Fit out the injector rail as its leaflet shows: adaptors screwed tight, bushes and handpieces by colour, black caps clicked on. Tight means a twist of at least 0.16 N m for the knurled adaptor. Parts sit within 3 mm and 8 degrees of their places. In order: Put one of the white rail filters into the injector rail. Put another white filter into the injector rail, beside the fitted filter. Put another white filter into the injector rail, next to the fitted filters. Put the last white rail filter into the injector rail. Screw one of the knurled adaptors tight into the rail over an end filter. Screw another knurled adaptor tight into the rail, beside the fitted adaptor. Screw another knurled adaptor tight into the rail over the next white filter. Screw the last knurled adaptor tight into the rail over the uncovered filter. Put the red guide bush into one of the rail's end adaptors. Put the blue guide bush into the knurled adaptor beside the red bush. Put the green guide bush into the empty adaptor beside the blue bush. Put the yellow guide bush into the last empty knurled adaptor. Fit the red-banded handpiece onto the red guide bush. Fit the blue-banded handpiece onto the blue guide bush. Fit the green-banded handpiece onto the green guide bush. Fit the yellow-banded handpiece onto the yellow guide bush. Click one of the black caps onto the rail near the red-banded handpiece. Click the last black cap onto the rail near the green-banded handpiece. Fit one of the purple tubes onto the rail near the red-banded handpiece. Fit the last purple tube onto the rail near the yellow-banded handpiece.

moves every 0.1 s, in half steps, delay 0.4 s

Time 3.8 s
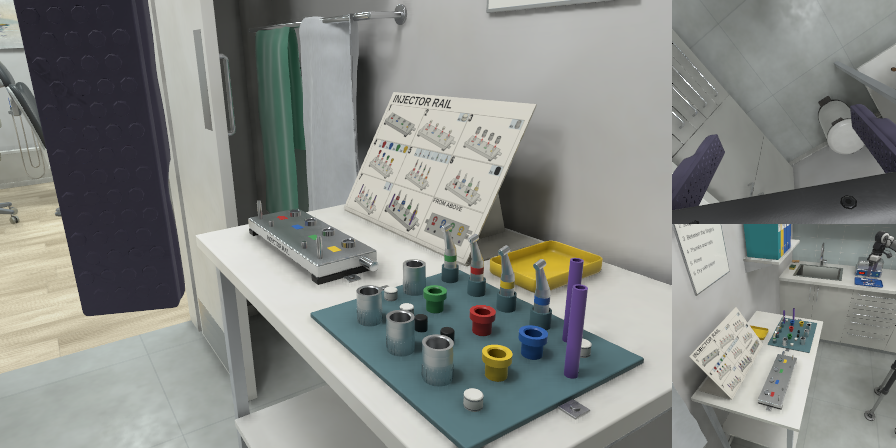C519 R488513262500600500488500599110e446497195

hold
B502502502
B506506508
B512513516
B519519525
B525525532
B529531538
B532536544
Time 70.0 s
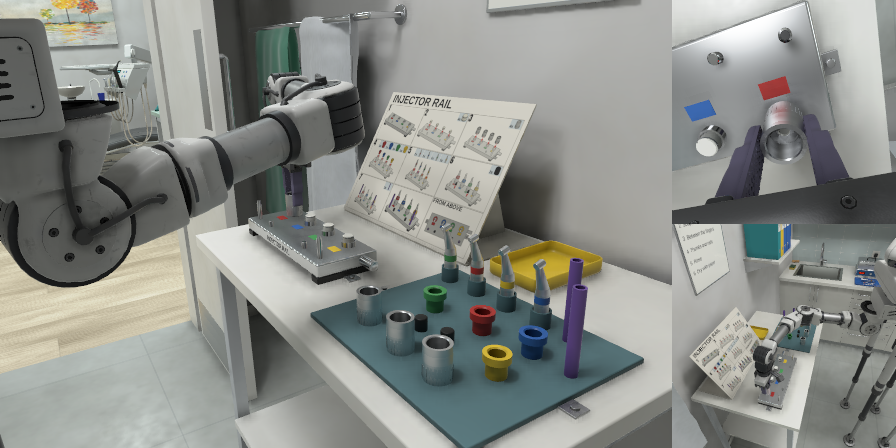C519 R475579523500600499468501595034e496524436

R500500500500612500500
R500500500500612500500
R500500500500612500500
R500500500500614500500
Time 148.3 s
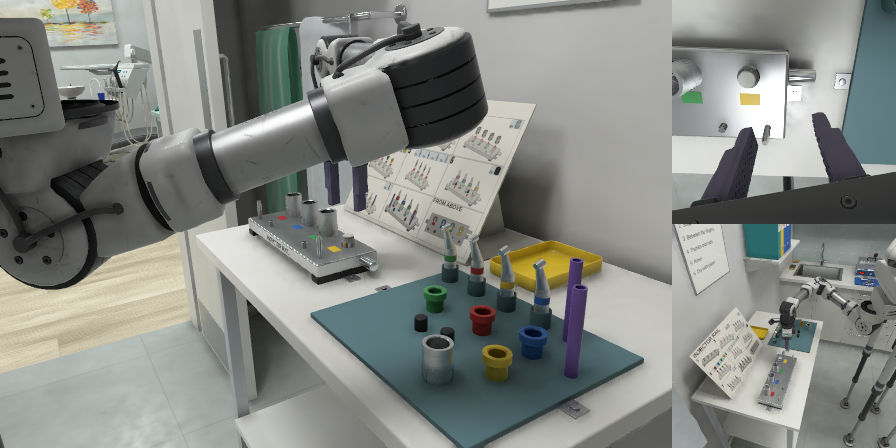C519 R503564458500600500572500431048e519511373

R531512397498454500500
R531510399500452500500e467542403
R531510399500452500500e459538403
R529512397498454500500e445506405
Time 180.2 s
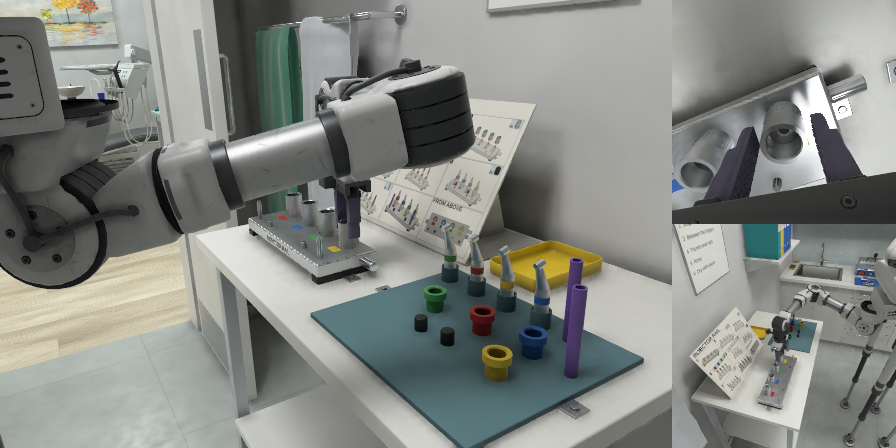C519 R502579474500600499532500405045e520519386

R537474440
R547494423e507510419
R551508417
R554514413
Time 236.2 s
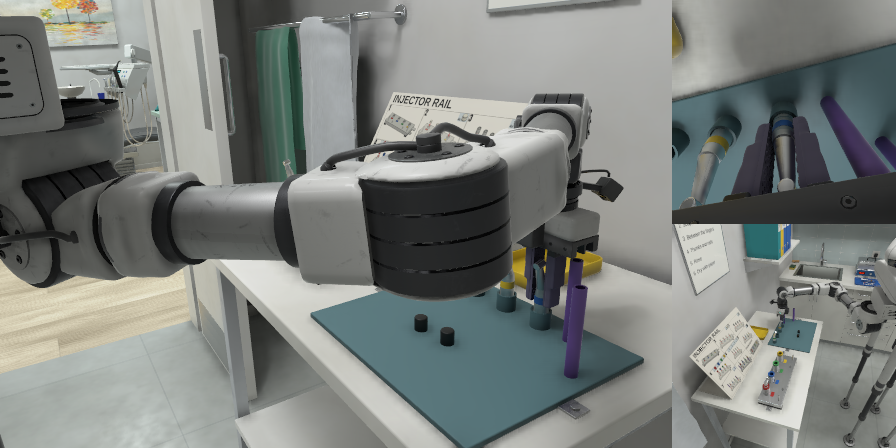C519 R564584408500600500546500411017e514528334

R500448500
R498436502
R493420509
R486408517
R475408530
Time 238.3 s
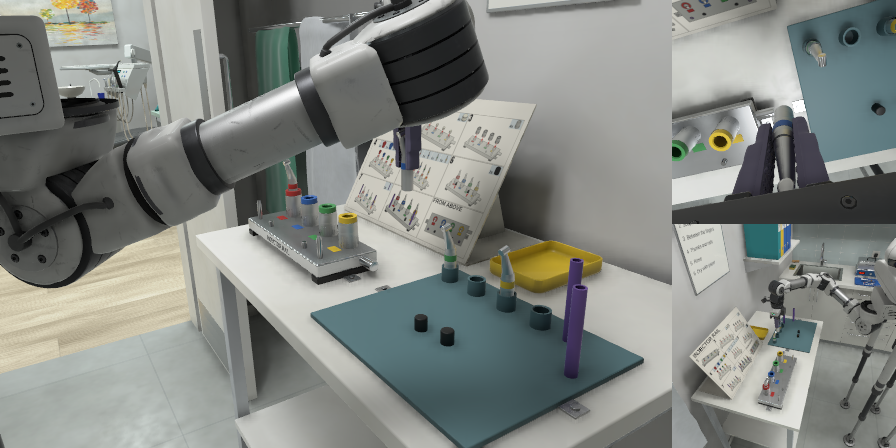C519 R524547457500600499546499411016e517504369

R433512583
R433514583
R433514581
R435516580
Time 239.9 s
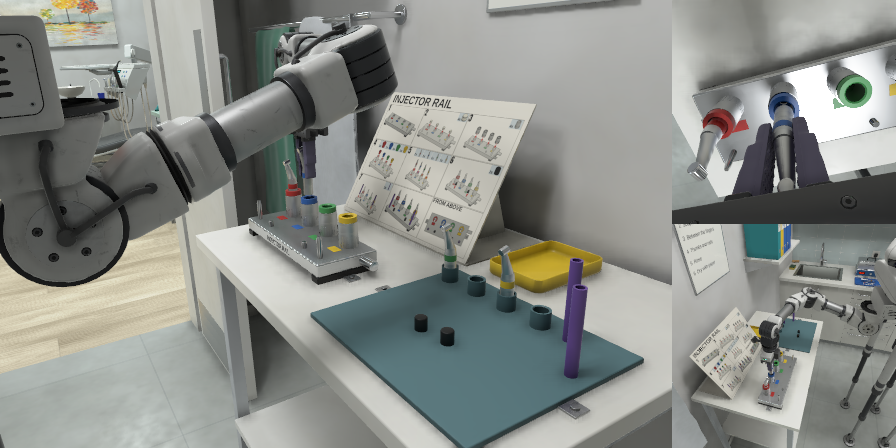C519 R484561507500600500546500411016e505508419

R502510500
R500512500
R500512500
R500510500
R500510500
R500512500
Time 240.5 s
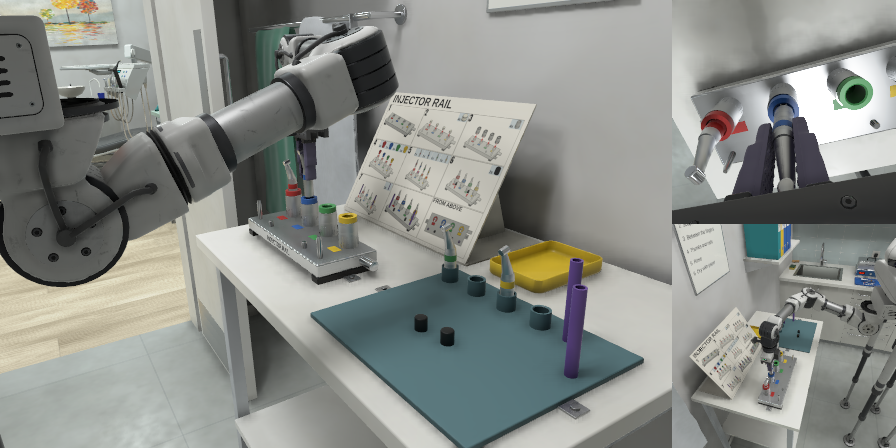C519 R484562506500600499546500411016e505509419

R500512500
R500512500
R500512500
R500510500
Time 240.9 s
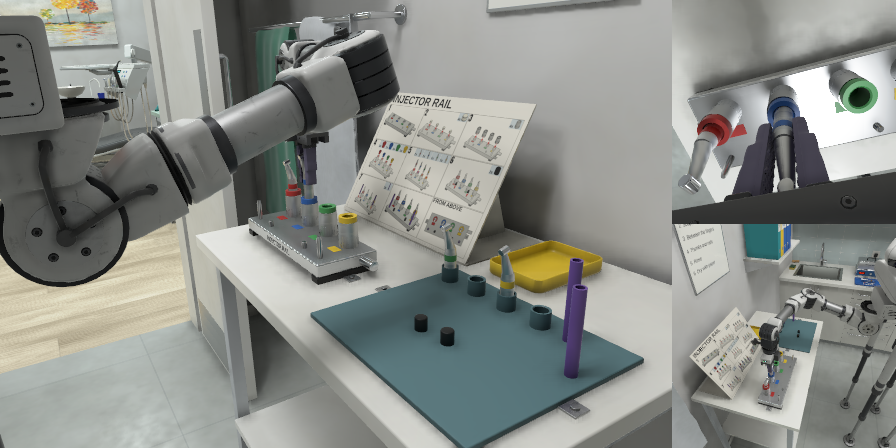C519 R484565506500600499546500411016e505510419

R500510500
R500510500
R500512500
R500510500
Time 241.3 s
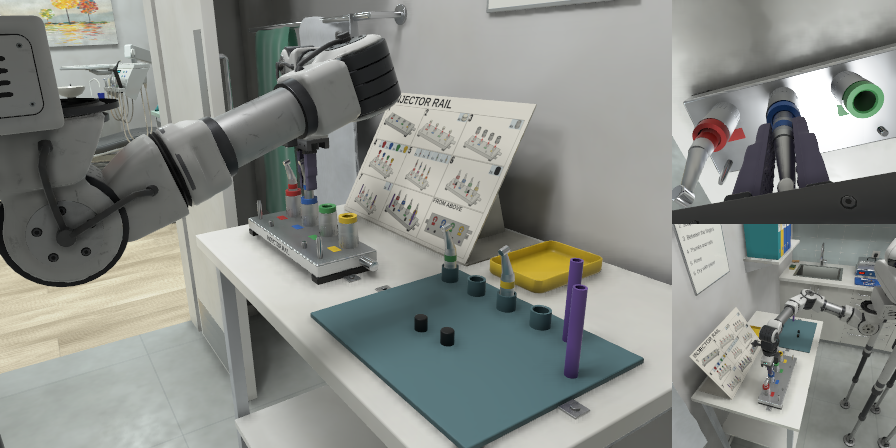C519 R484567506500600499546500411016e506511419

R500506500
hold
hold
R500502500500500500515
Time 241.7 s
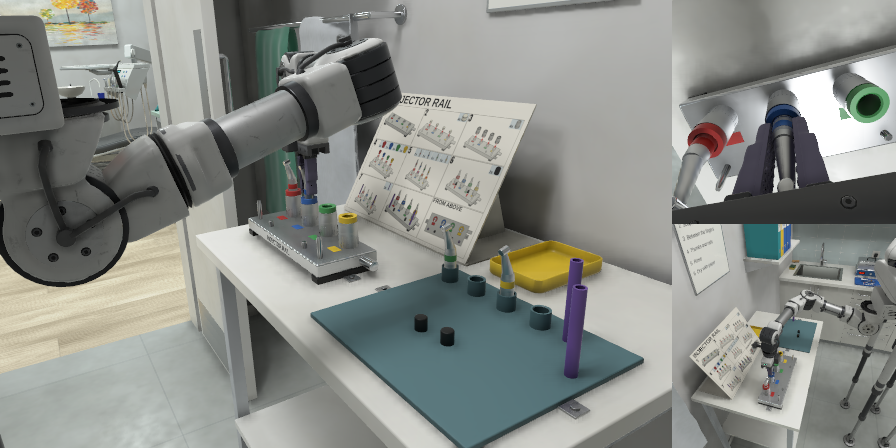C519 R484570506500600499546499411016e506512419

hold
hold
hold
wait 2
R500488500
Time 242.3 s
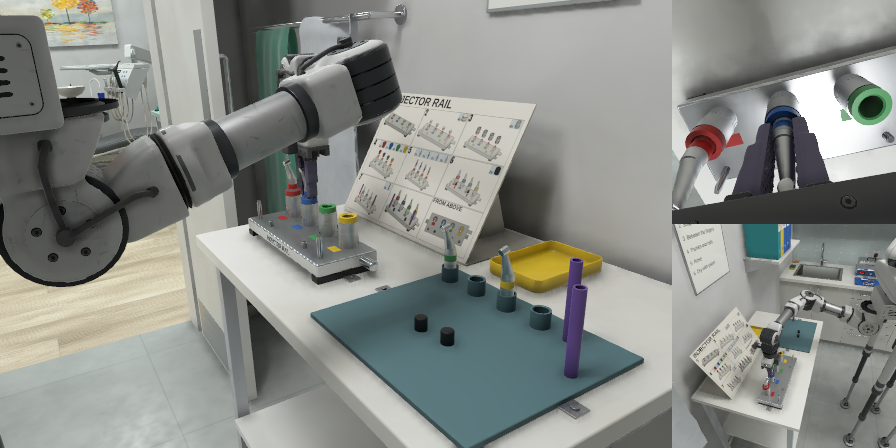C519 R484570506500600500546500411022e506512419

R500470500
R500444500
R500420500
R502416498e488470499
R507426493
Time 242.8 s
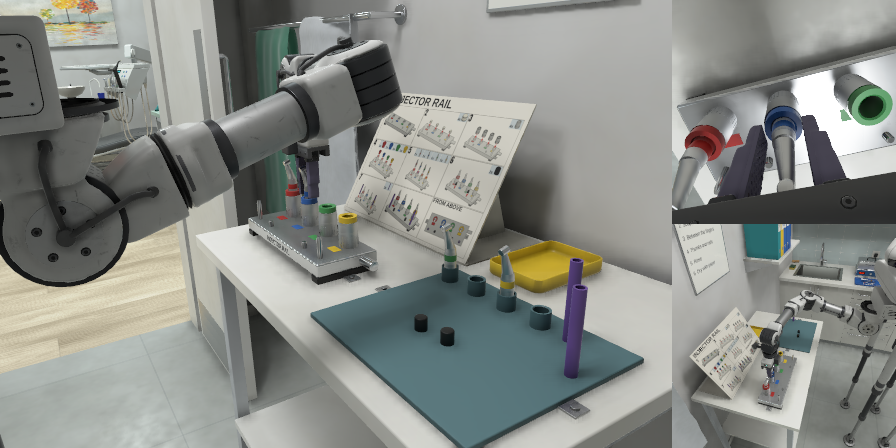C519 R484570506500600499546499411031e506512419

R524448476
R546472454
R562494436
R572510429
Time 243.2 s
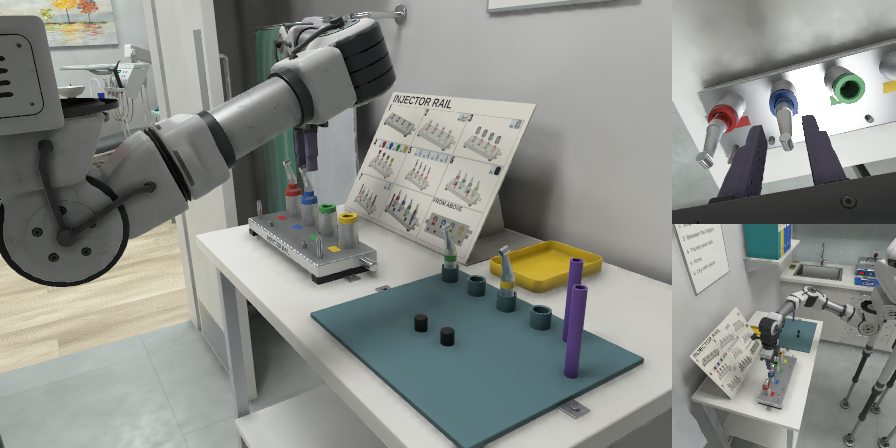C519 R484555506500600500546500411031e504506419

R574516427
R572518427
R572518427
R572518427
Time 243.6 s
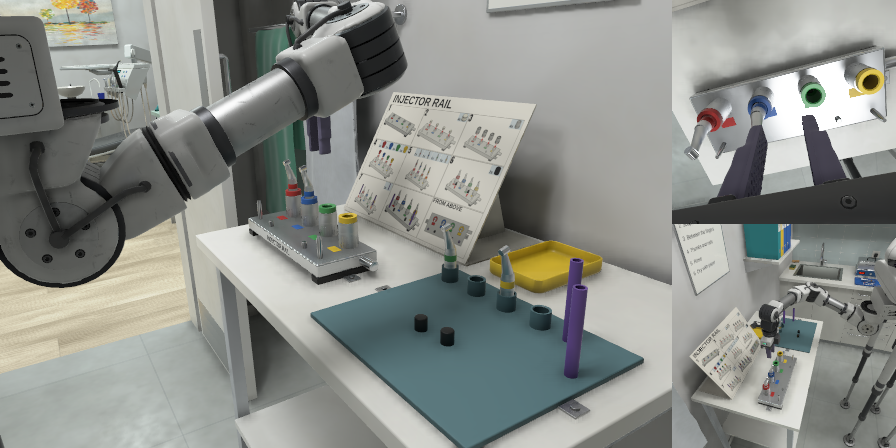C519 R493548497500600500546500411031e508503410

R573518425
R571518425
R572518427
R572518427
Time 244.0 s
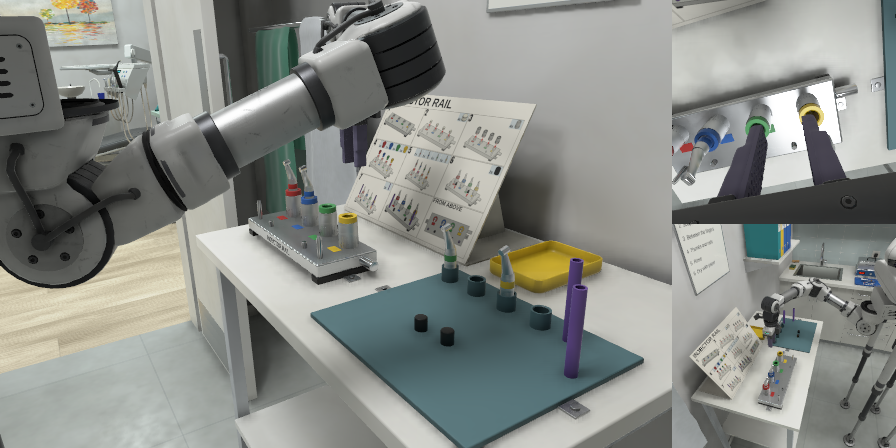C519 R508552482500600500546500411031e515504393

R574520427e508524439
R572522429e505522441
R561528438e504522451
R546532454e503520464
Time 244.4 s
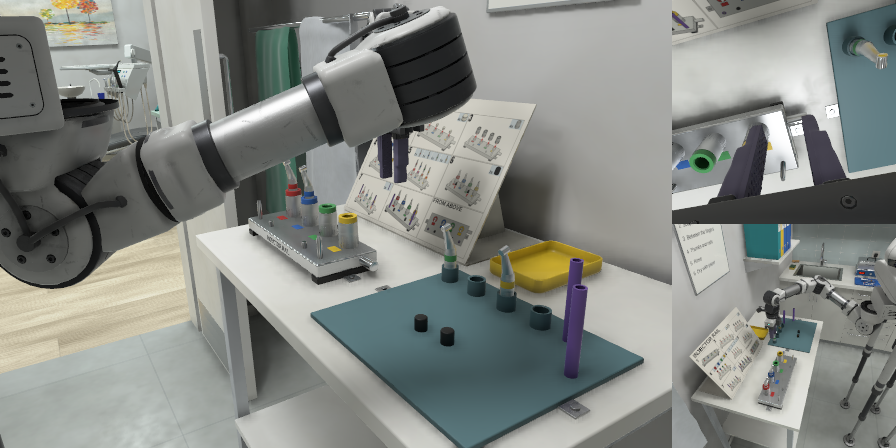C519 R524555466500600500546500411031e518507377

R527532471
R513524489
R502514498
hold
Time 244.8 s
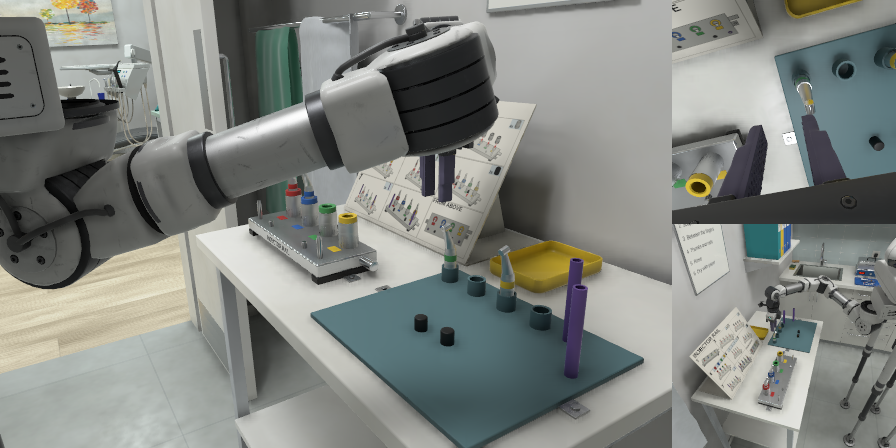C519 R538560451500600500546500411031e519512364

hold
R500500500
hold
R500512500
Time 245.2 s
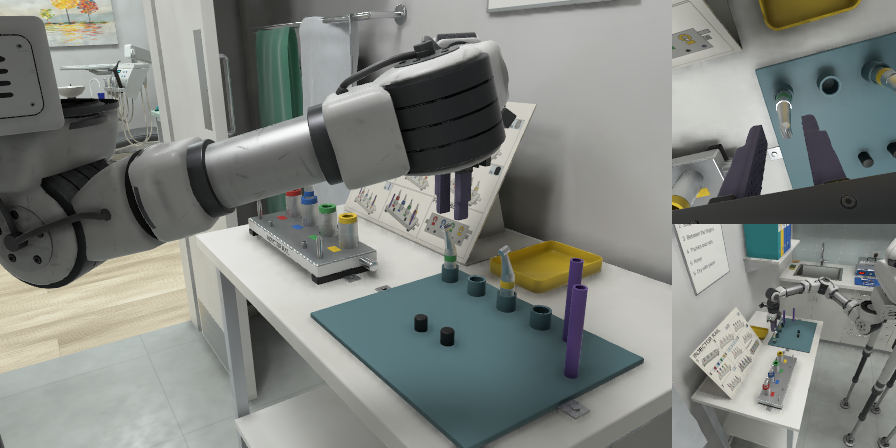C519 R542566448500600500546500411031e520514361

R500532500
R500552500
R500568500
R500568500
R500554500
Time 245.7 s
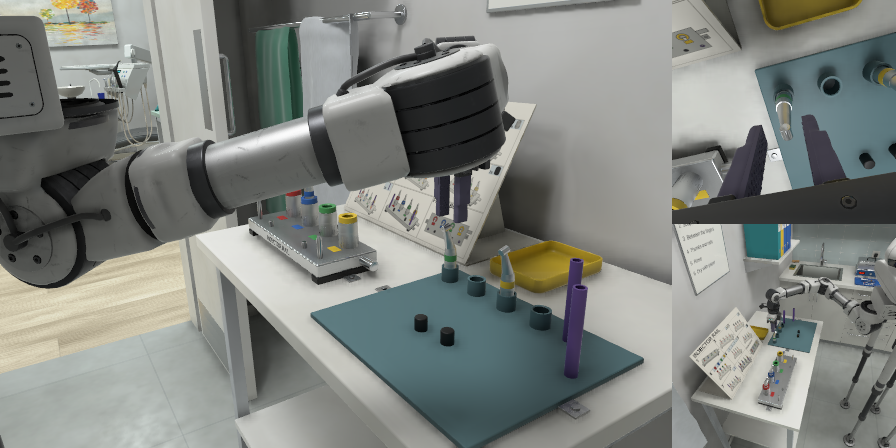C519 R542567448500600500546500411031e520515361

R500534500
R500514500
hold
R500500500500500500481
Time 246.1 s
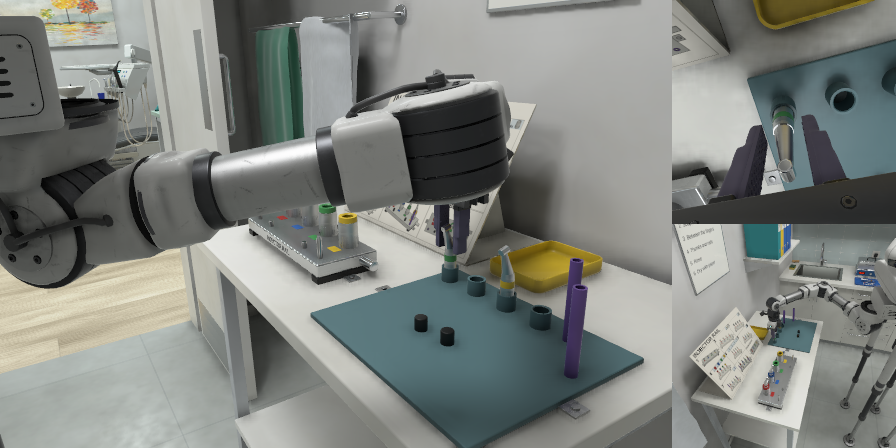C519 R542581448500600500546500411031e521521361

R500500500
hold
hold
hold
R500500500500500500493
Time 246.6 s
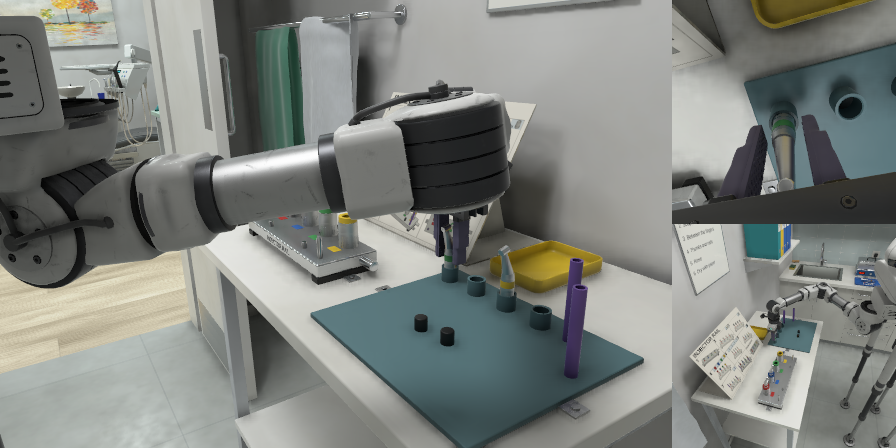C519 R542584448500600500546500411031e521523360

R500496500
R500482500
R500464500
R498450500
R494442505
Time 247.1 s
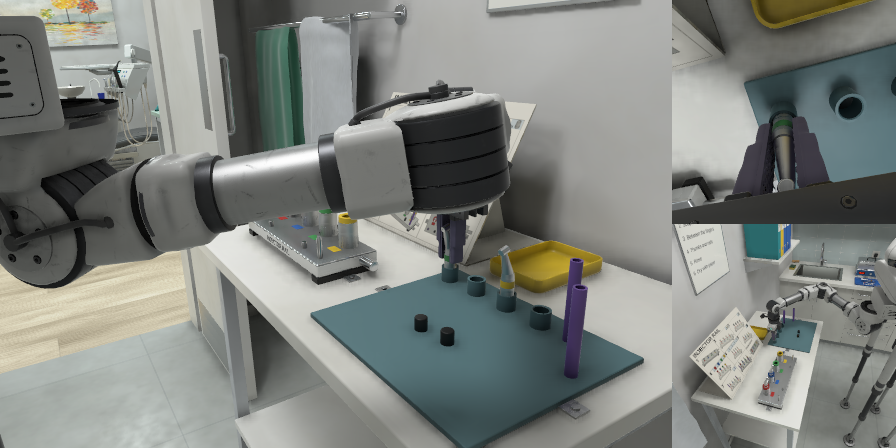C519 R542584448500600500546500411016e521523361

R478436520
R459432536
R442440550
R433452558
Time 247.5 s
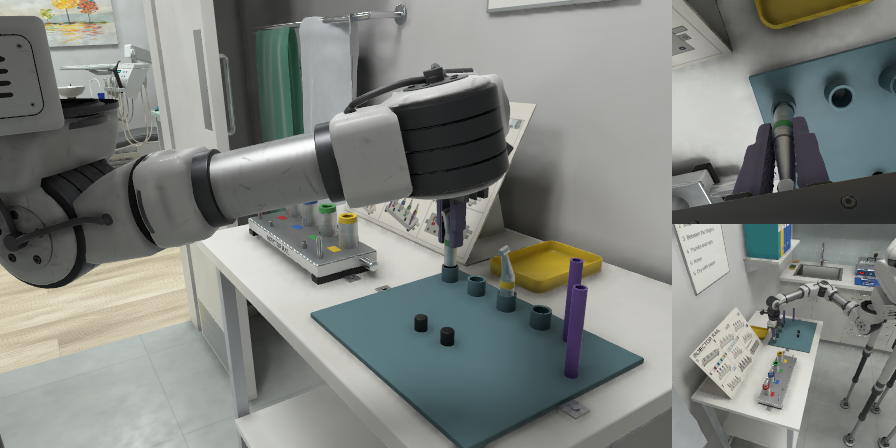C519 R542576448500600500546500411016e521520361

R428464563
R426474565
R424480565
R422482566
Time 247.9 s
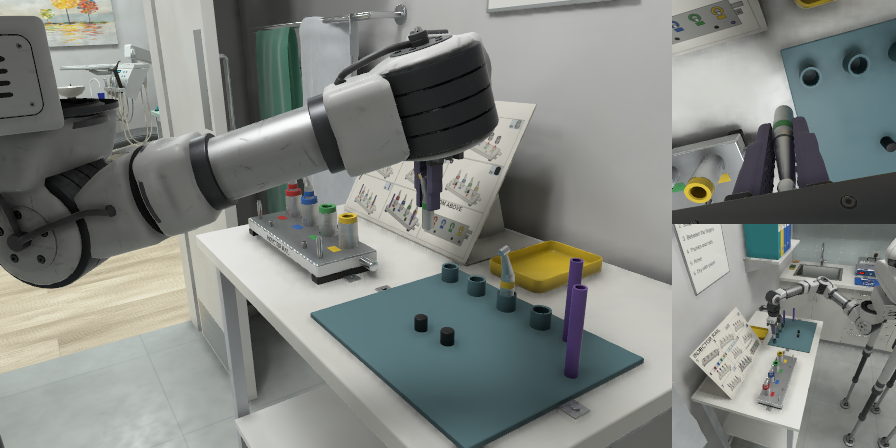C519 R532563456500600500546500411016e520512366

R424484567
R424486567
R424494565
R428504563
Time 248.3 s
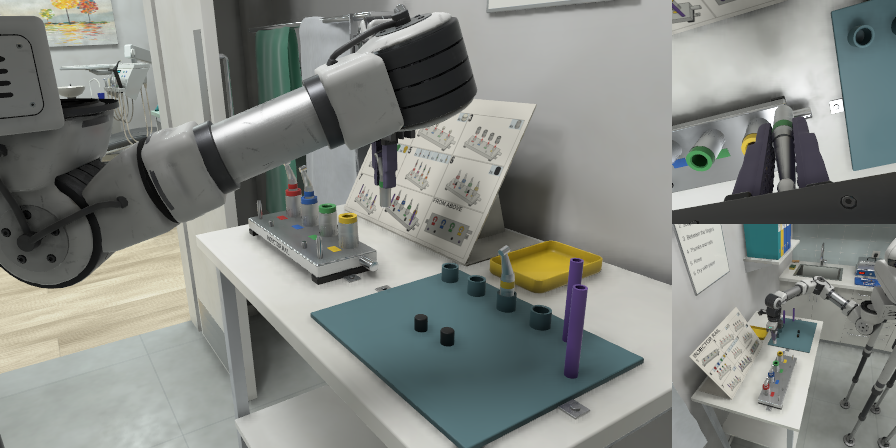C519 R516557470500600499546499411016e518508379

R444518549e487512555
R463528532
R483528514
R494518505
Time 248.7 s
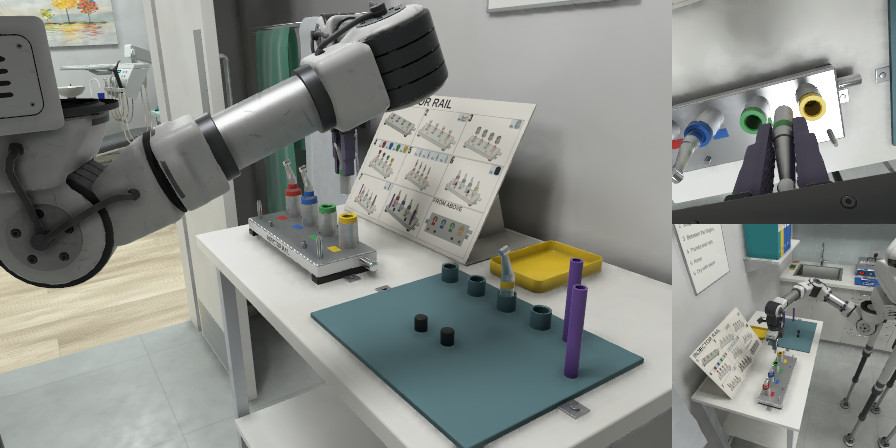C519 R500555484500600499546499411016e515505394

R500508500
hold
hold
hold
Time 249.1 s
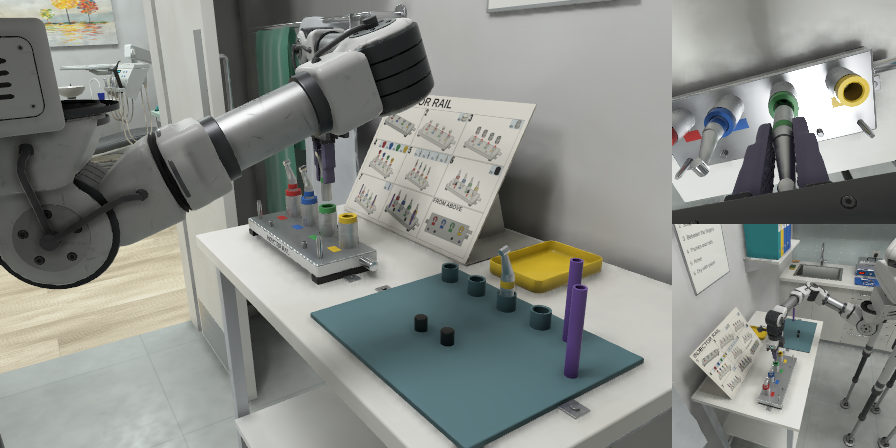C519 R493560490500600499546499411016e513507403

R500502500
R502504500
R502508500
R500510500
R500512500
R500512500
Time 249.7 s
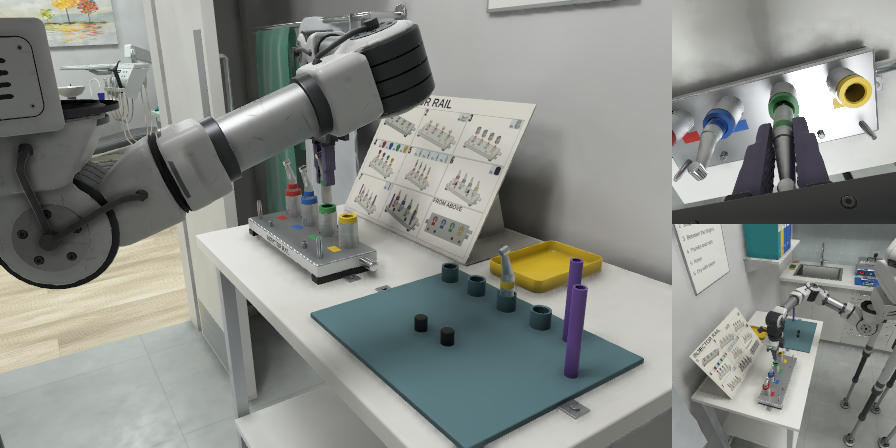C519 R493561490500600499546500411016e513508403

R500512500
R500510500
R500510500
R500512500
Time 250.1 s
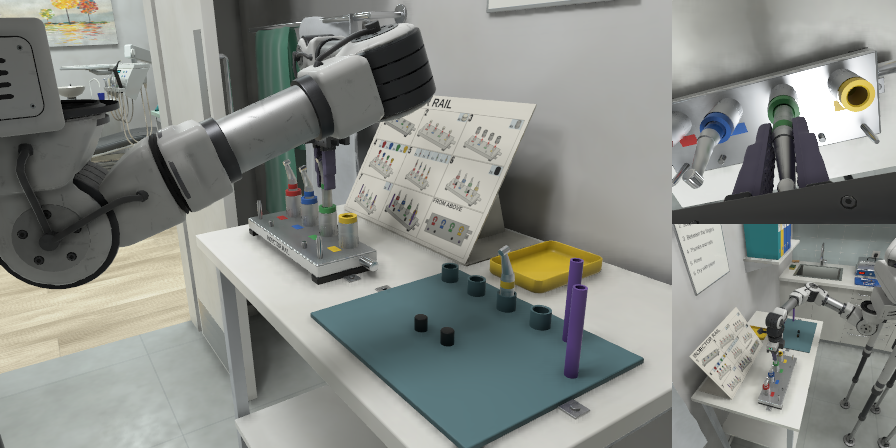C519 R493563490500600499546499411016e513509403

R500512500
R500512500
R500510500
R500510500
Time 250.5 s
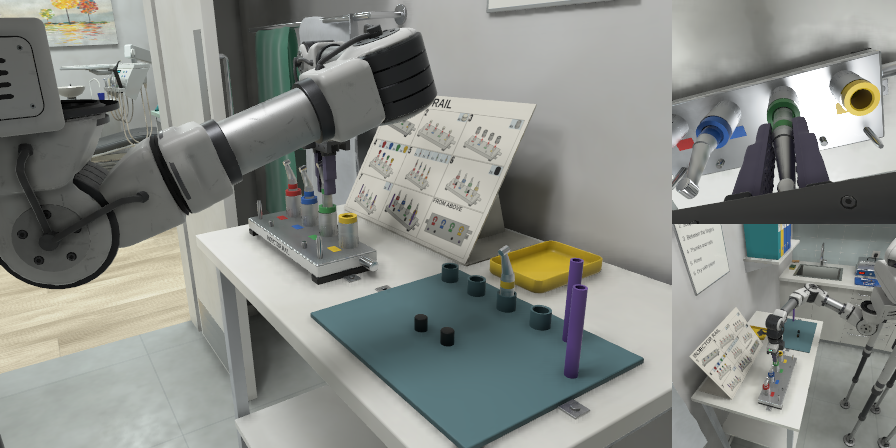C519 R493565490500600499546500411016e514510403

R500510500
R500512500
R500510500
hold
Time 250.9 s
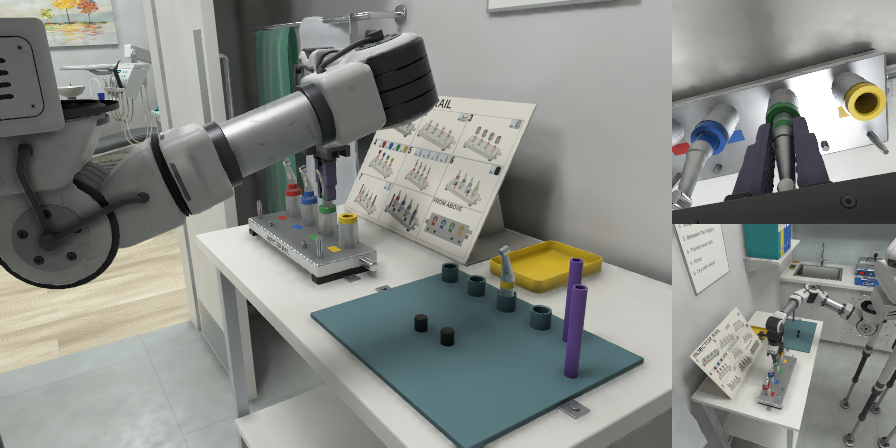C519 R494568490500600499546499411016e514511403

hold
R500500500500500500515
hold
hold
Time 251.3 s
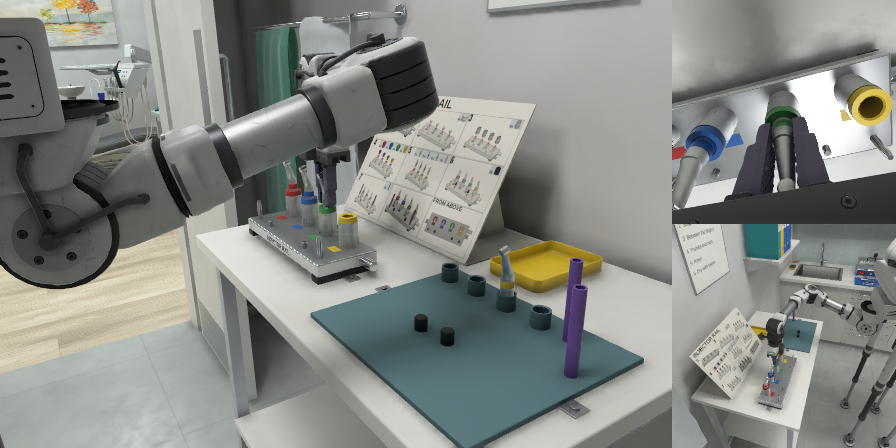C519 R494570490500600499546499411016e514512403

hold
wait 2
R500498500
R500482500
R500458500
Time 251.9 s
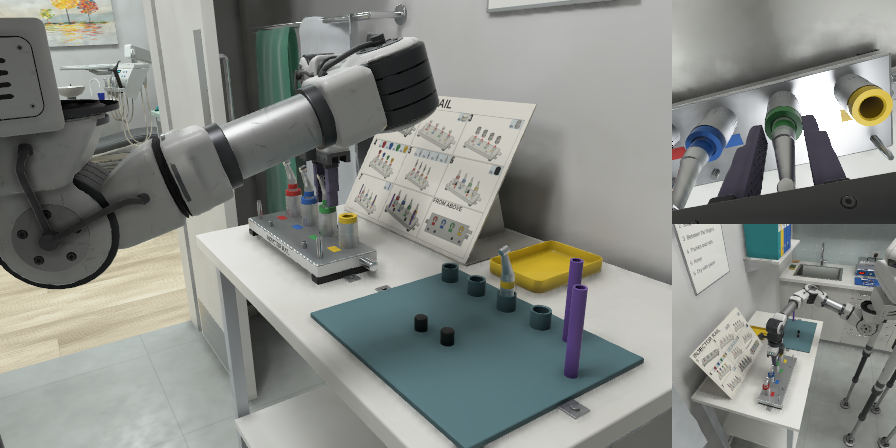C519 R494570490500600499546499411031e514512403

R500432500
R500414500
R504418496
R513434485
R535460463
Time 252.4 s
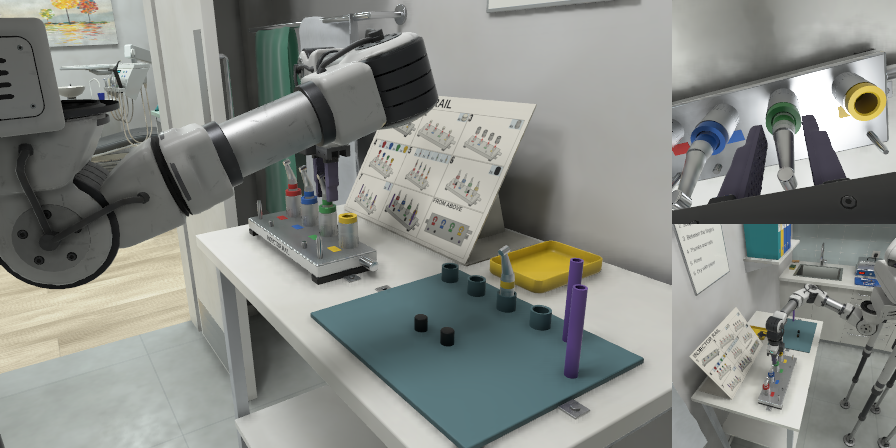C519 R494566490500600499546500411031e514510403

R553484443
R566500430
R569510425
R569516425
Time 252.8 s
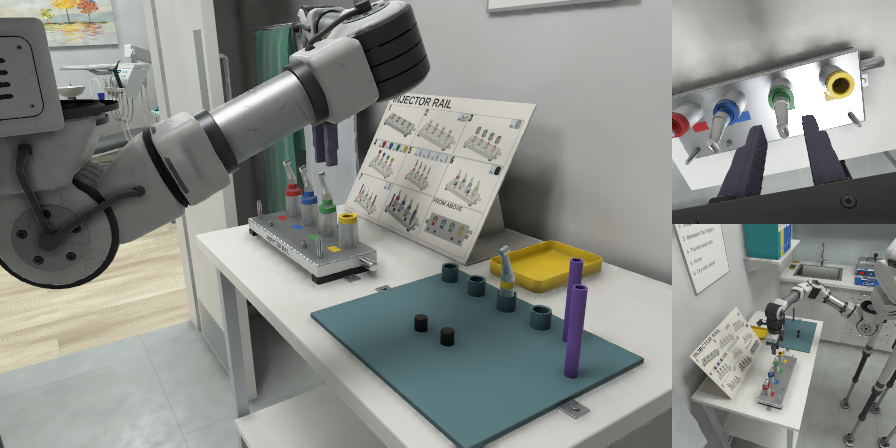C519 R495550489500600500546500411031e511503401

R569518425e517522424
R569516423
R569516423
R569516425
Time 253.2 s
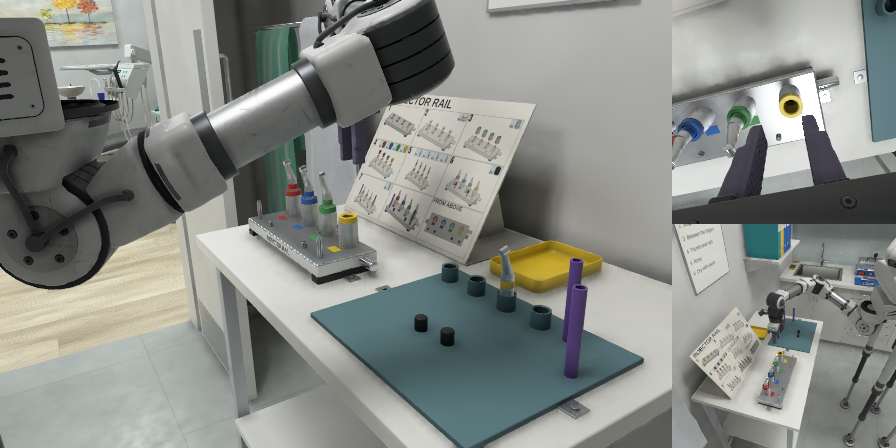C519 R507549475500600500546500411031e515503386

R569516425
R571516425
R571516425
R569516423
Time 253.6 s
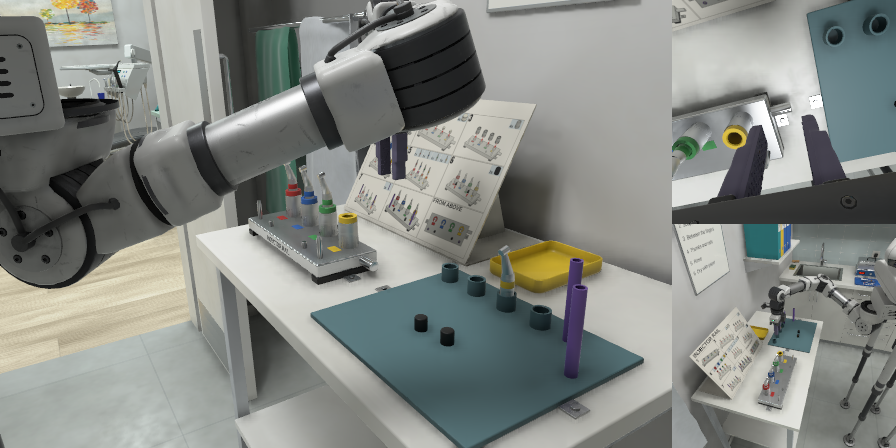C519 R522552459500600500546500411031e518507370

R569516423
R569520425
R566524430
R551528443
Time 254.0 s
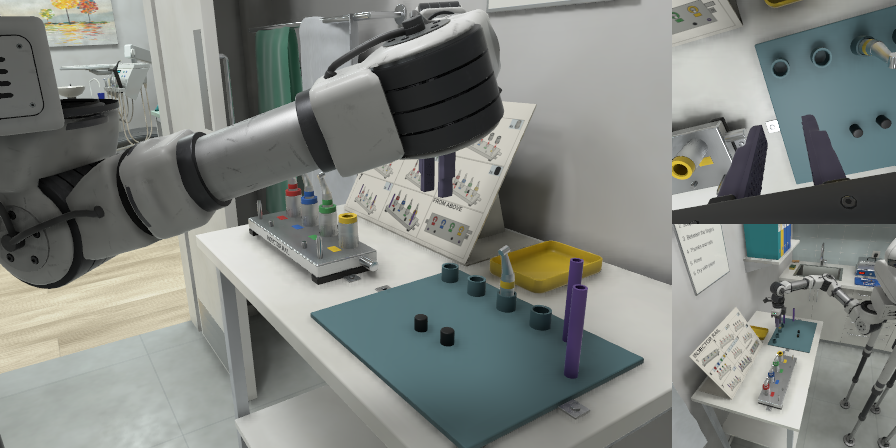C519 R537556443500600500546500411031e517510356

R535532461
R518528480
R507518493
R500508500
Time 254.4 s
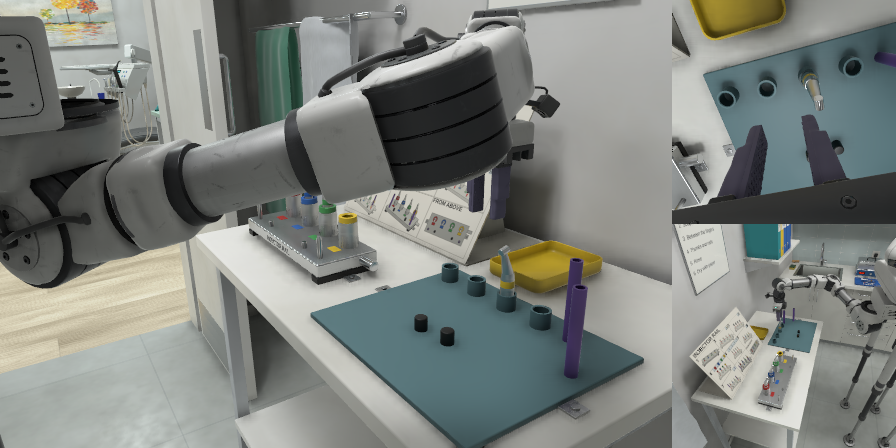C519 R552560427500600500546500411031e516514345

hold
hold
hold
R500520502
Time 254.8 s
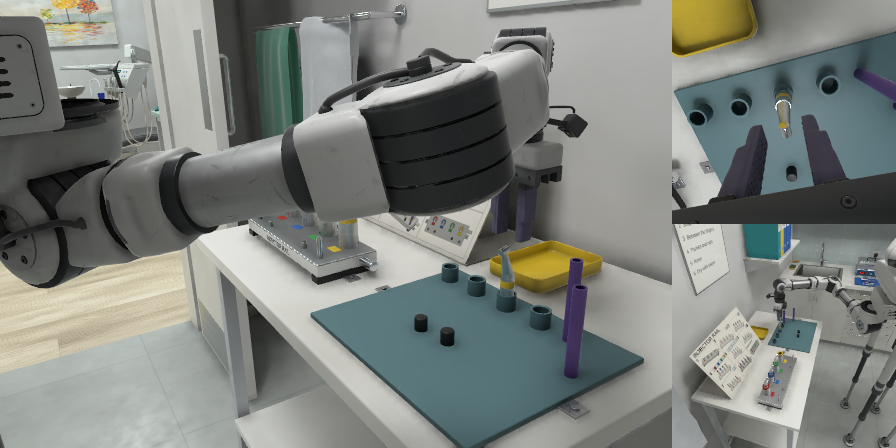C519 R557565421500600500546500411031e515517342

R500544502e506528499
R500564500
R500572500
R500560500
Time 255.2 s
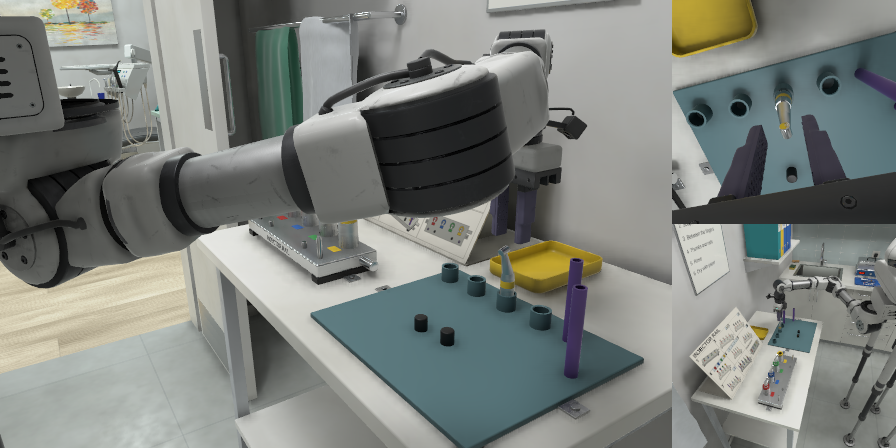C519 R556566421500600500546500411031e515517342

R500544500
R500522500500500500500
R500508500
R500500500
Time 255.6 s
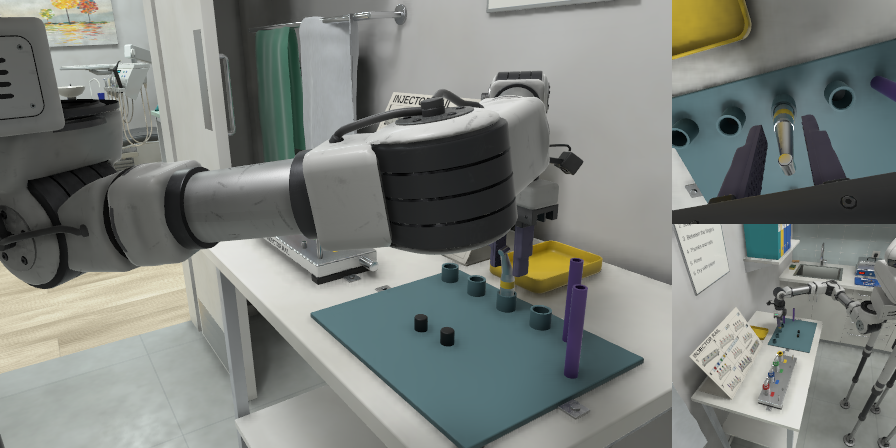C519 R556580422500600500546500411031e517524341

R500500500500500500481
hold
hold
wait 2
R500500500500500500493
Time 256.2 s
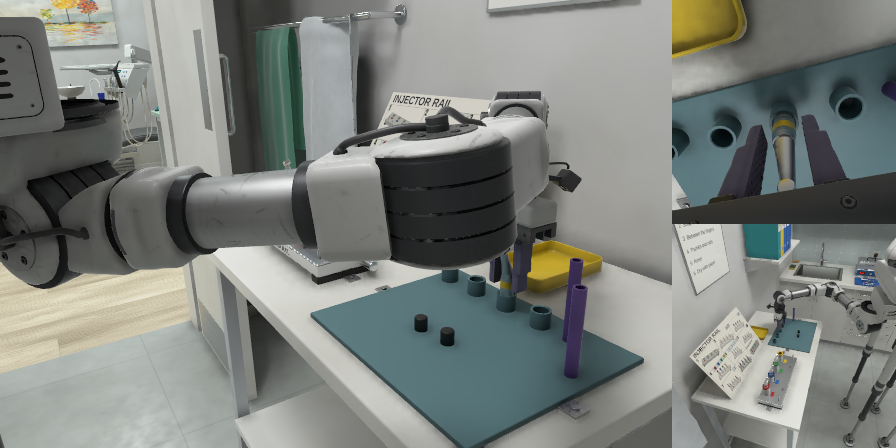C519 R556584422500600500546500411031e517526341

R500490500
R500472500
R498452500
R496438502
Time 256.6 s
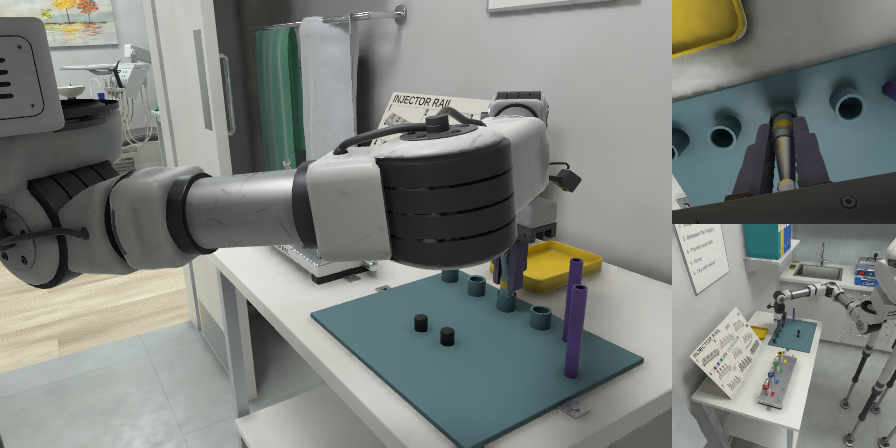C519 R556584422500600500546500411017e517526341

R485430515
R463430538
R443438556
R430454567
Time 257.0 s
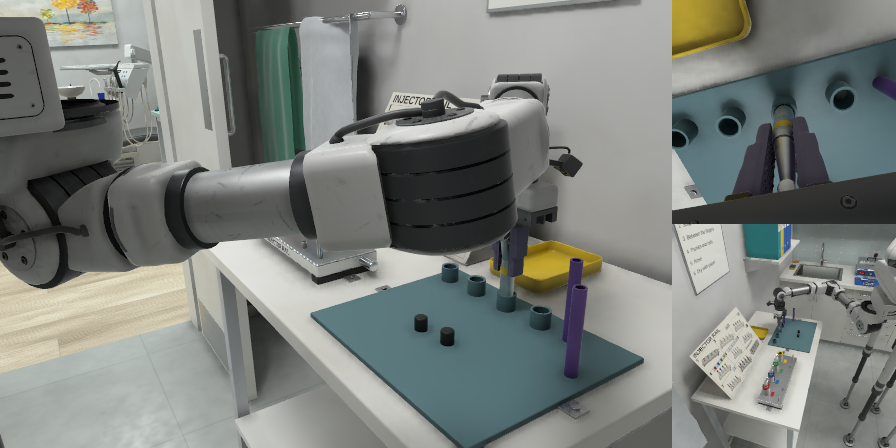C519 R556577422500600500546500411016e517524341

R422470573
R421482578
R421486578
R419488578
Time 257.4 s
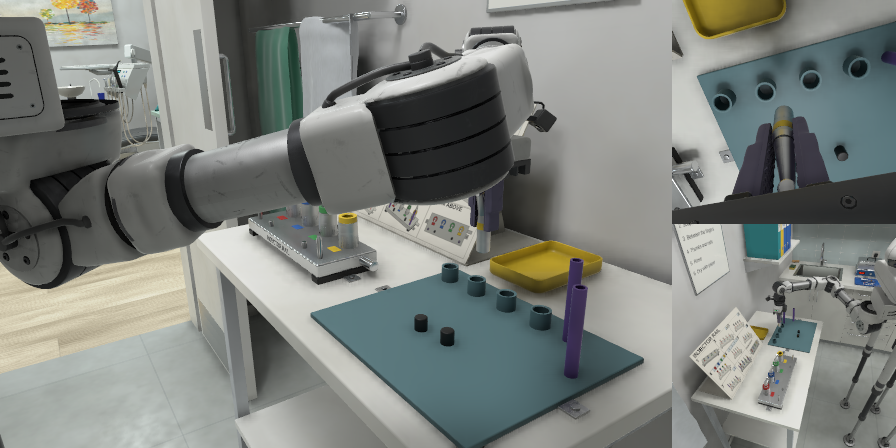C519 R547563430500600500546500411016e516516346

R419490576e506490566
R419490576e505492572
R419490578
R421492578
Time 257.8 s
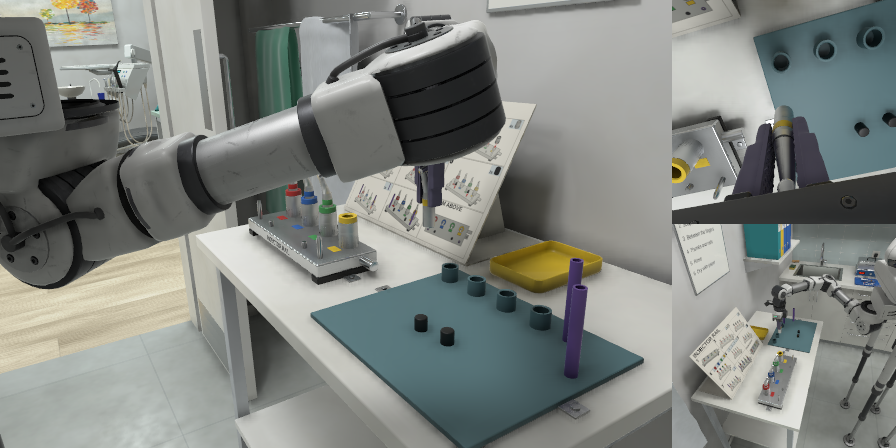C519 R531559447500600499546499411016e518511357

R428500569
R441512556
R461520538
R482520518
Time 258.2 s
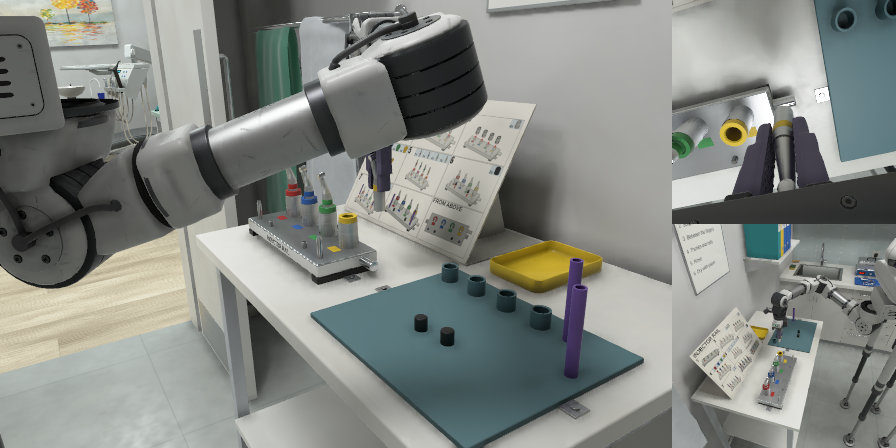C519 R513557463500600499546499411016e519508372

R496514504
hold
hold
hold
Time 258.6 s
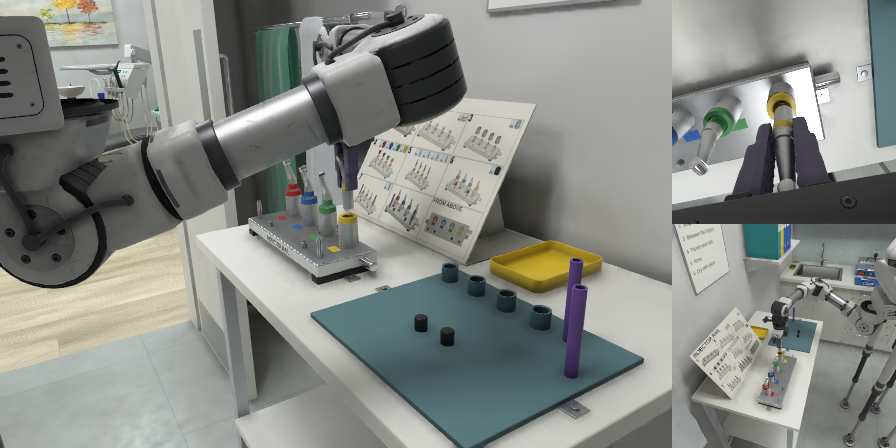C519 R502560474500600499546499411016e517507385

R500502500
R500506500
R500508500
R500510498
R500510498
R500512500
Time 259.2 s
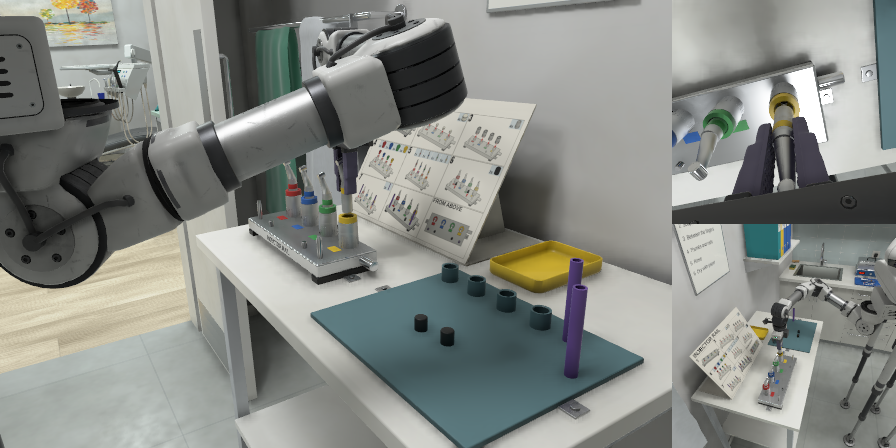C519 R502561474500600499546500411016e518508386

R500512500
R500512500
R500510500
R500510500
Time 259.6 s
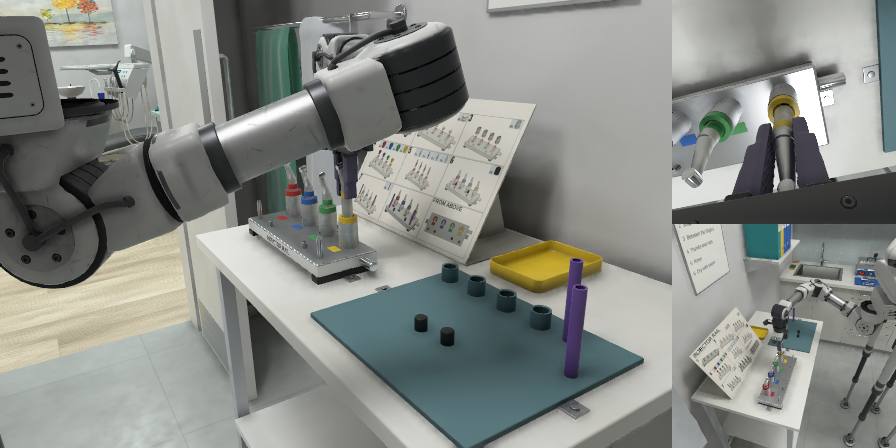C519 R502563473500600499546500411016e518509385

R500510500
R500512500
R500512500
R500512500
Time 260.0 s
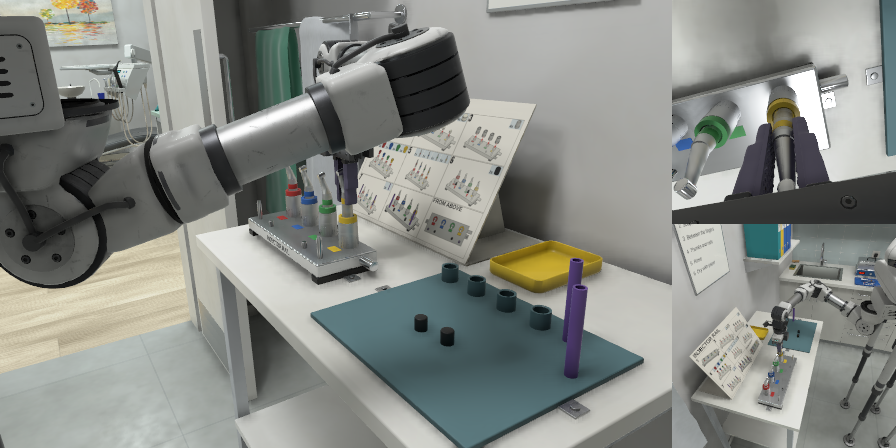C519 R502566474500600499546499411016e518510385

R500510500
R500510500
R500508500
hold
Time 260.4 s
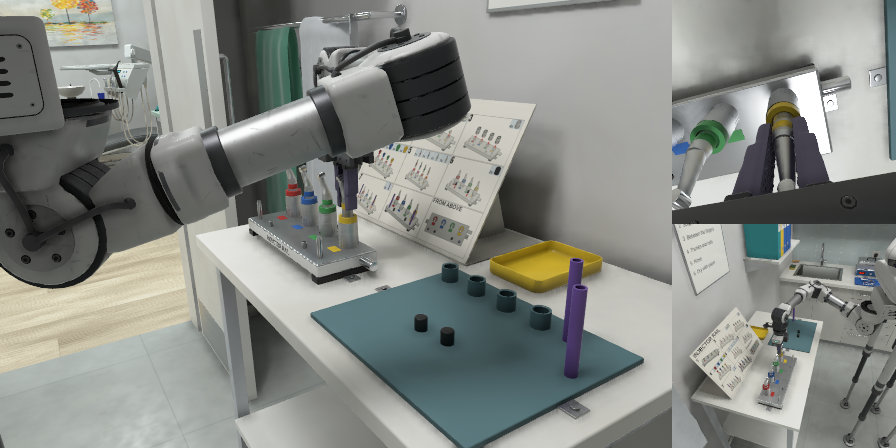C519 R502568474500600499546500411016e519512385

hold
R500502500500500500514
hold
hold
